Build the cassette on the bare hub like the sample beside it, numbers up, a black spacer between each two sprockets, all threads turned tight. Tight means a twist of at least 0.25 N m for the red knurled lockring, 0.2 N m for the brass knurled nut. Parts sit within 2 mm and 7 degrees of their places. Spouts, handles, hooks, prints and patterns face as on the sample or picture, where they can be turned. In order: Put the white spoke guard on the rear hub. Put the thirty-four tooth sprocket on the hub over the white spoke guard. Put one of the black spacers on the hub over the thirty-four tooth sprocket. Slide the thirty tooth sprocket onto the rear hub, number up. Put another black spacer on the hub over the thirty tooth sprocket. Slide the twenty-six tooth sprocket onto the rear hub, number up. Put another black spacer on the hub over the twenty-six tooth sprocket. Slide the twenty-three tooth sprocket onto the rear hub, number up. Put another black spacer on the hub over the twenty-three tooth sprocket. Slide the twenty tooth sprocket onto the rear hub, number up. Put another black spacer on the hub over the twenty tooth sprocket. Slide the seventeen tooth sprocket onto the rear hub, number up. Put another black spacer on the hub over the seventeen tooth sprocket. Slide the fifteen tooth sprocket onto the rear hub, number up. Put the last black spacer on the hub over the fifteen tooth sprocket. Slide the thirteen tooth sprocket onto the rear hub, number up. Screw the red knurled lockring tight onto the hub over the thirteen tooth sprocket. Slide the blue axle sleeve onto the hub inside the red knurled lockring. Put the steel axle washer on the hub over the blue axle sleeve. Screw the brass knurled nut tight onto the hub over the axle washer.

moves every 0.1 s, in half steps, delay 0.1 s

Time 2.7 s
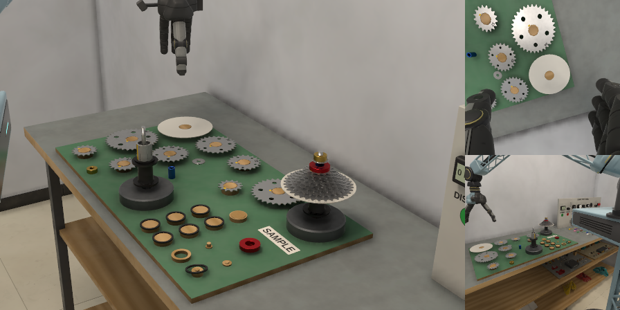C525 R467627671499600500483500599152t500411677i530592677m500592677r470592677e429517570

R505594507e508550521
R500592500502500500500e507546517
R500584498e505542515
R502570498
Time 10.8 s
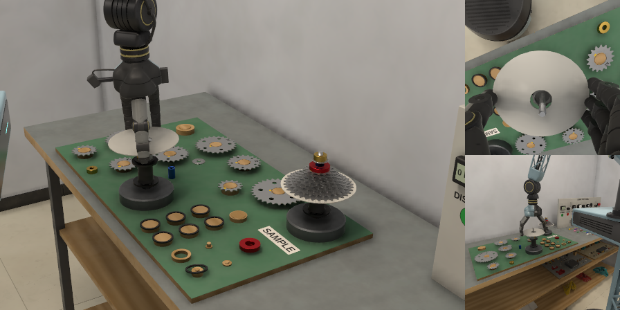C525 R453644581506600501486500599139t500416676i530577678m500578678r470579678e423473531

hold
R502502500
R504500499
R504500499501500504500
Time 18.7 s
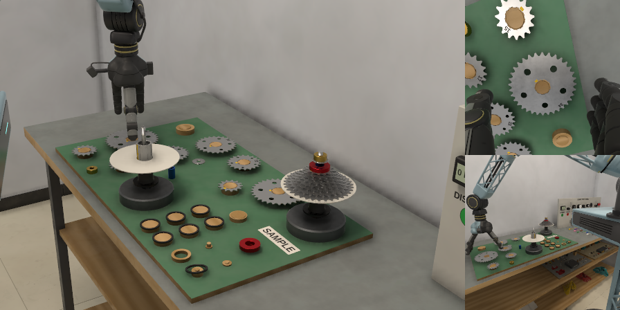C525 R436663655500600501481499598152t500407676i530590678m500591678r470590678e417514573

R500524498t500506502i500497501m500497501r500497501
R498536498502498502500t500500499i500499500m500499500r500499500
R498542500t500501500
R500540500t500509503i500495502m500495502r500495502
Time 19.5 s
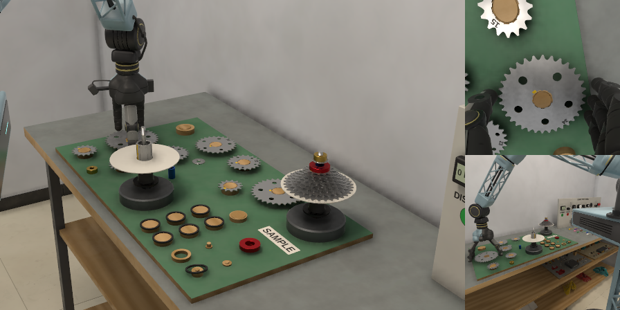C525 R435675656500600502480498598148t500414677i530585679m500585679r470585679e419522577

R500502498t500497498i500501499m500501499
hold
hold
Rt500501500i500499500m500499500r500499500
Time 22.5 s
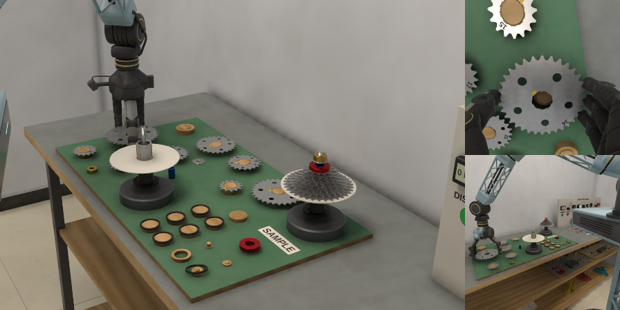C525 R436668652500600502481498598133t500421676i530570678m500578679r470572678e419512572

R525406401498516500500e496396429
R529404388498518500500e494394418
R529406382498520500500e496398411
R532410377498520500500e497406405
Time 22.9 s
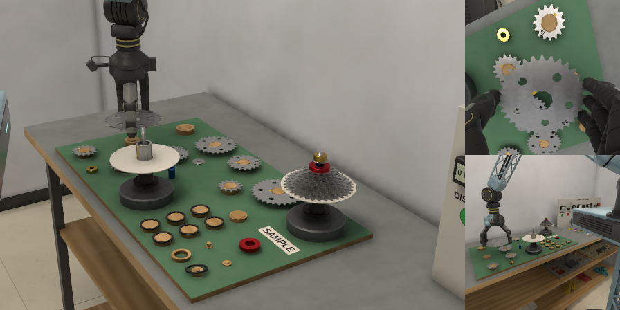C525 R440652635500600503491497600133t500421676i530570678m500578679r470572678e418496560

R532416377498520502500e495412403
R532434375498520502500e496428409
R532454375496522501500e498440419
R531474380496520501500e501456433
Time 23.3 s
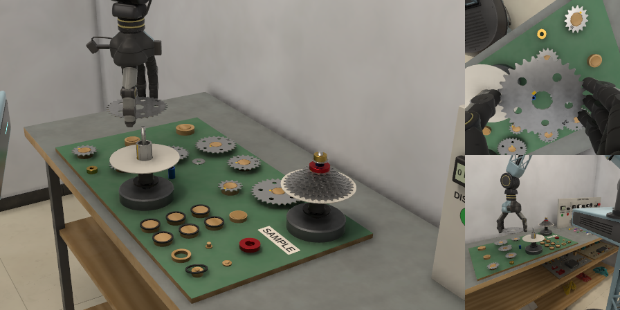C525 R447635609500600504505496600133t500421676i530570679m500578679r470572678e417477540

R529490388498518500500
R524502407498516500500
R518508429498512500500
R510520457
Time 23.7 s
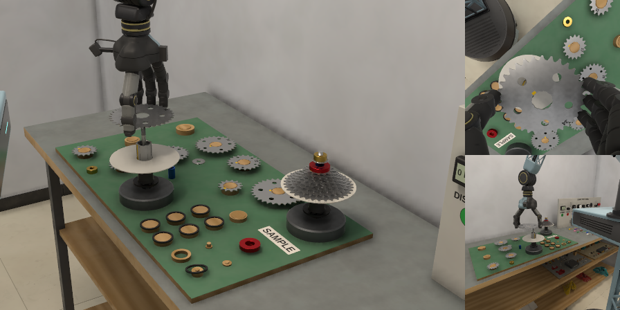C525 R453632586500600503519497598133t500421676i530570679m500577679r470572678e418469527

R504532481498502500500
R501542494498502500500
R502544500
R500534498
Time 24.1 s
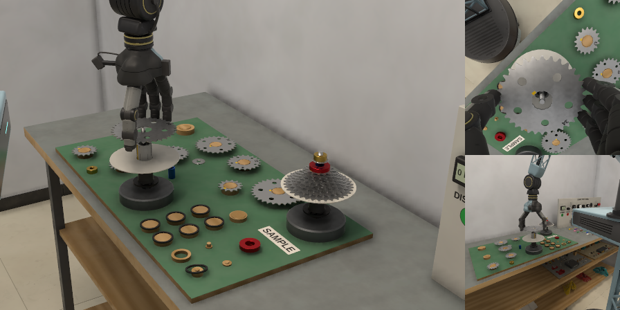C525 R454639580500600502522498598133t500421676i530570679m500577679r470572678e421471528

R500522500
hold
R500502500
hold
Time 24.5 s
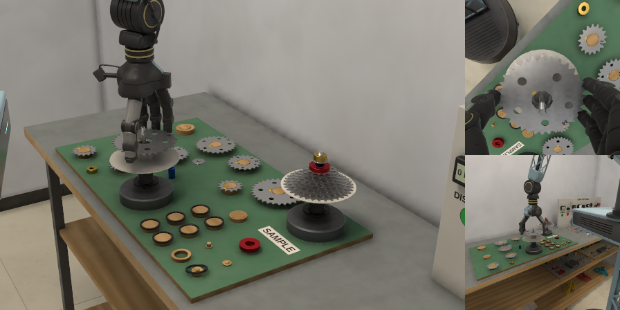C525 R454644580500600502522498597133t500421676i530570679m500577679r470572678e424474532

hold
R496500499498500490500
R492500500496500480500e442498526
R488500502496502480500e444498526
R494502501e469500517
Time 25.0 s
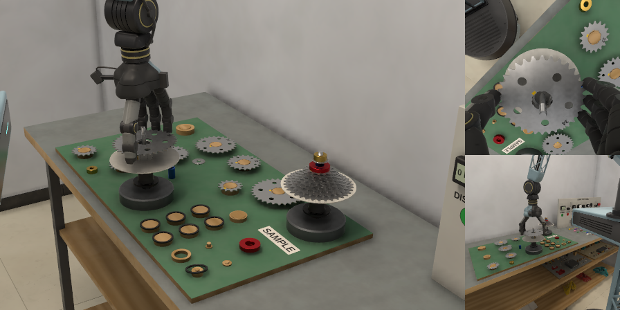C525 R454644580506600501522498598133t500421676i530570679m500577679r470572678e418474534

Re489502508
R502502498
R502500500
hold
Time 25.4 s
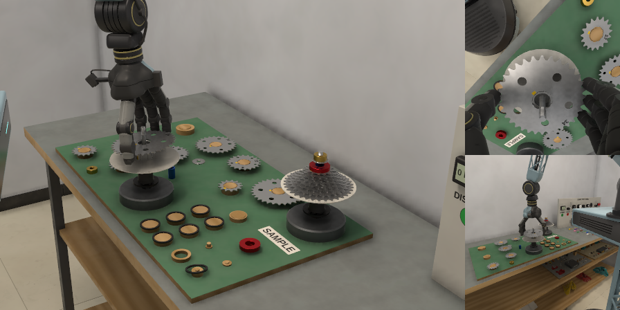C525 R453645580511599500523498597133t500421676i530570679m500577679r470572678e415474537

R502500500501498504500
R502500498502500510500
R504500497502500512500
R504500497502500512500
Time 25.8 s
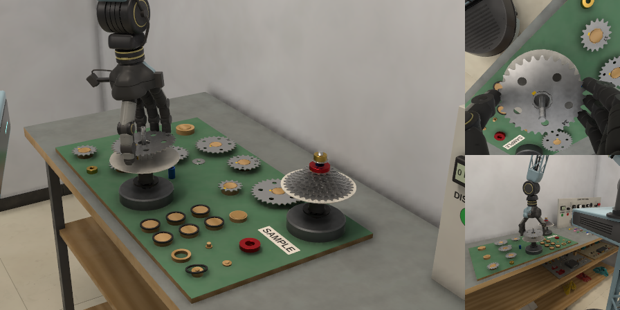C525 R453645580508600500523498597133t500421676i530570679m500577679r470572678e418474535

R500500500504500509500
R500500500504500507500
hold
R500500500
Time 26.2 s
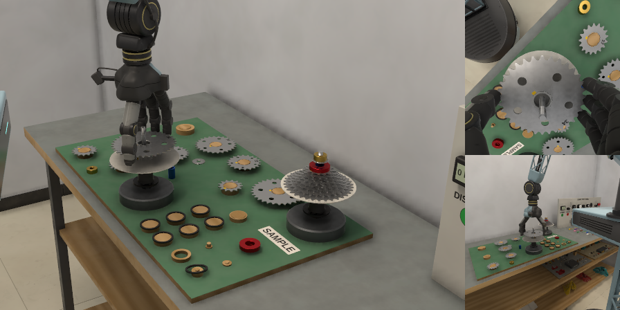C525 R454646580501600502522498597133t500421676i530571679m500578679r470572678e425475532

hold
hold
hold
R500508498
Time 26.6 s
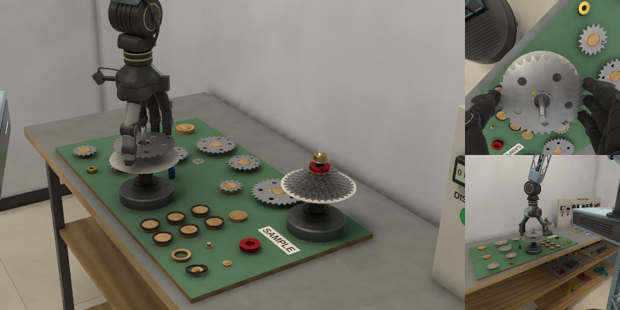C525 R454646580500600502523498597133t500421676i530570679m500577679r470572678e426475532

R500516498
R500522500
R500518500
R500510498
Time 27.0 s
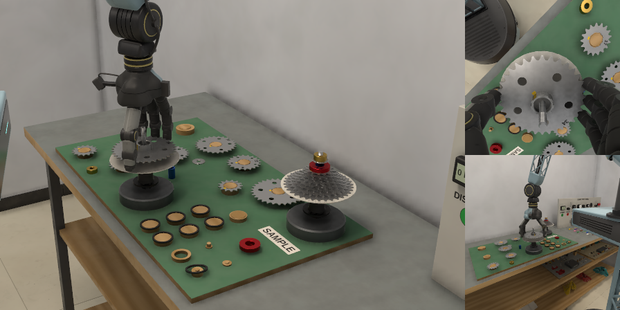C525 R454649580500600502523498597133t500421676i530570679m500578679r470572678e427477534

hold
R500500500
hold
Ri500497500m500499500
Rt500503501i500504500m500501500r500504500
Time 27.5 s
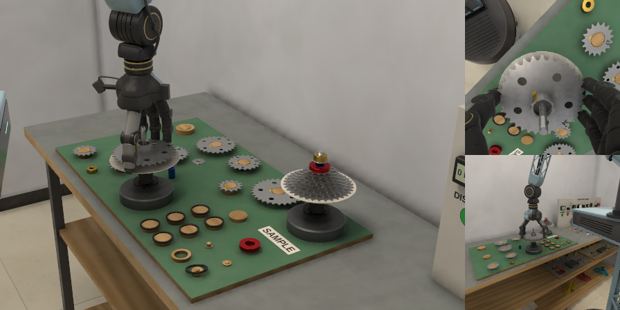C525 R454650580500600502523498597133t500421676i530570679m500578679r470572678e428478535

Rt500498502i500524496m500506501r500524495
Rt500491501i500537490m500510500r500542486
Rt500489500i500541483m500508500r500539484
Rt500493499i500527486m500506499r500523487
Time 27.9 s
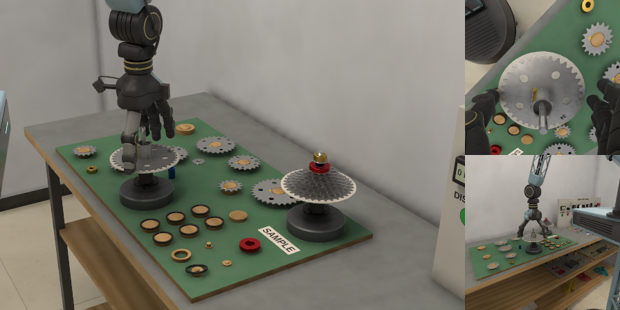C525 R454650580501600502523497597151t500413677i530607670m500587679r470611667e428478535

Rt500497500i500515490r500513490
Rt500496499i500509493r500508493
hold
R500498498t500500499m500498500
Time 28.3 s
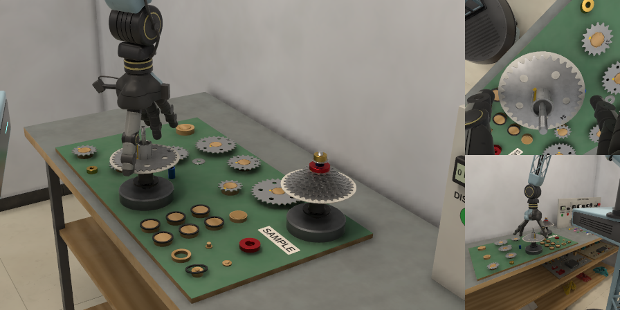C525 R454650580500600502523497597152t500408676i530623658m500590678r470623658e428478535

R500488498t500505500m500495500
R500472498t500509500m500492500
R501446496500496500500t500510500m500490500
R504426489500490500500t500510500m500490500
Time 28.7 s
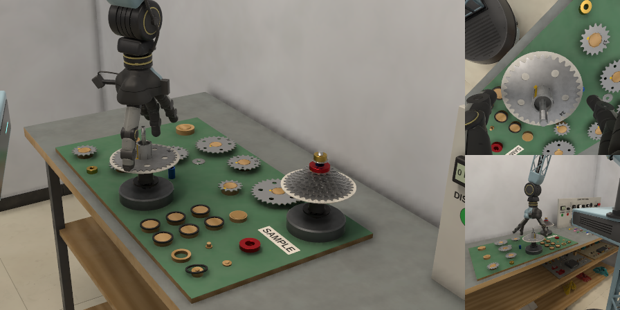C525 R454644580501600503522497598141t500417677i530625657m500581678r470624657e426474530

R507422476498480500500t500508499m500490499
R513432461498468500500t500507499m500490499
R518456447498454500500t500506499m500490500
R520476437498446502500t500506499m500490500
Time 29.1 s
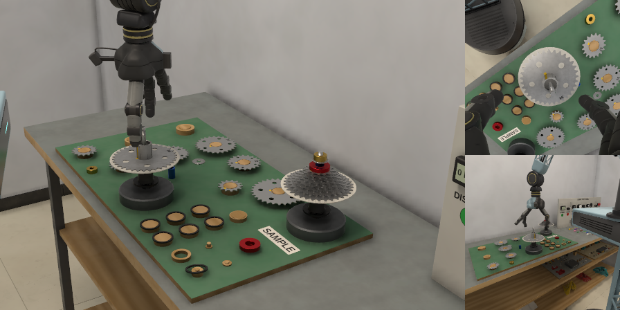C525 R456631574501600502504498600121t500425676i530625657m500569678r470624657e423467519

R520492429498442502500t500507500m500489500e516486450
R522498428500440500500t500508500m500488500
R520508429500438500500t500509500m500488500
R522516428498438500500t500509500m500489499
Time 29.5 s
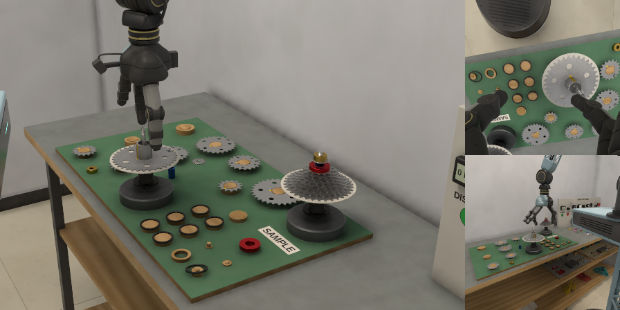C525 R460630559500600502462498592099t500433676i530625657m500555678r470624657e426463508

R524534428498438498500t500509500m500489494
R522550428498440498500t500509500m500489489
R519570431500442500500t500509500m500489486
R518586437500448500500t500509500m500496493
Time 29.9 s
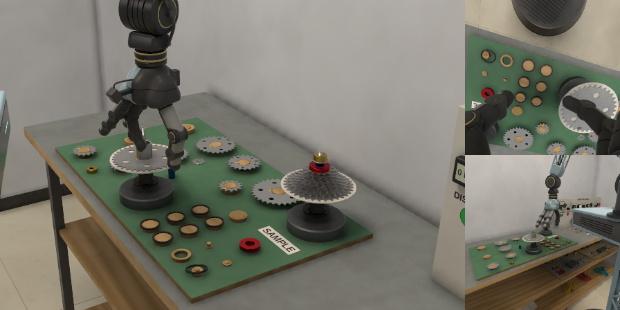C525 R465638544500600500425500566074t500443676i530625657m500540669r470624657e434465501

R514594448500458498500t500510496m500496493
R509592465500470498500t500511491m500497496
R506580480500484498500t500511487
R504566491500494498500t500510485
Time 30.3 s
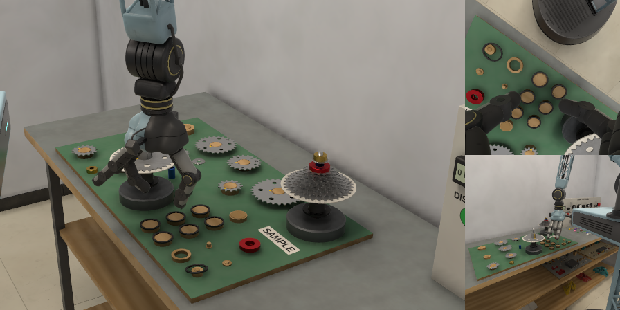C525 R467657535499600500410499543055t500456670i530625657m500534660r470624657e450475507

R500544498500498498500t500507495m500497499r500500501
R498526500t500505501i500497503m500489496r500497503
R500510500t500497502i500499500m500501500r500500501
Rt500500496i500500499m500503501
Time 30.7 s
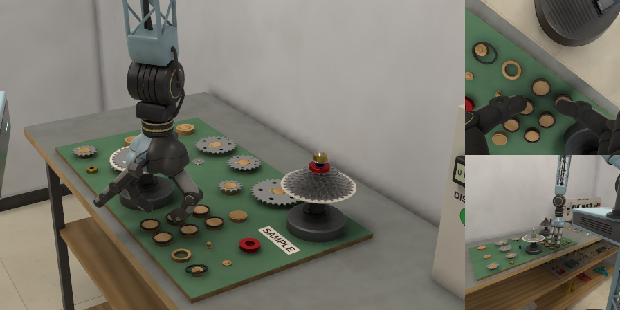C525 R468666534500600500409500541040t500465662i530623659m500527658r470624658e455484517

R500500500t500500497i500502498r500501499
Rt500501498m500502501
R500502498t500500499r500502498
R502512498
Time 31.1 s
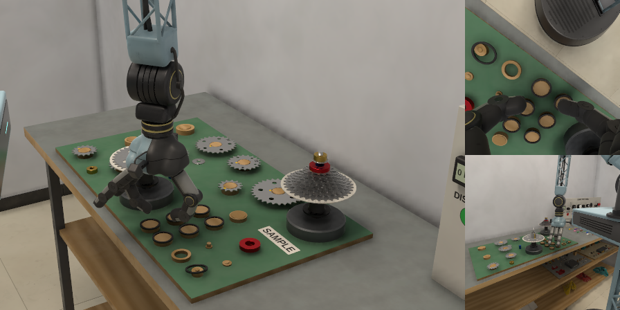C525 R468666534500600500409500541045t500464659i530625657m500532660r470622659e455484517

R502524498
R502538500
R502546500
R502544498
